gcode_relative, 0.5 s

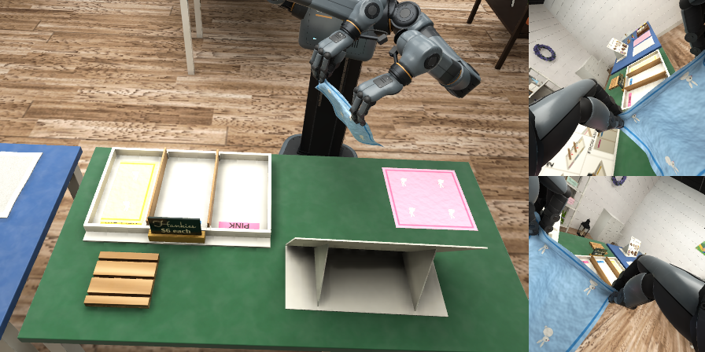R 468 23 1103, 21 -16 -96, 76 -59 27, 0, tips 17 39 125, 24 53 125, 6 52 126, -13 48 121. L 606 153 1101, 13 -15 -98, -65 73 -20, 0, tips 15 -39 125, 24 -51 125, 6 -51 126, -13 -47 121. Base. Camera 1538 164 1825, -65 -18 -74, -32 95 4

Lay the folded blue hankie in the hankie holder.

T1 G91 G1 X0.1 Y-0.4 Z-0.2
T2 G91 G1 X0.2 Y-0.4 Z0.1
M100 (base) 134.9 -15.6 -13.6
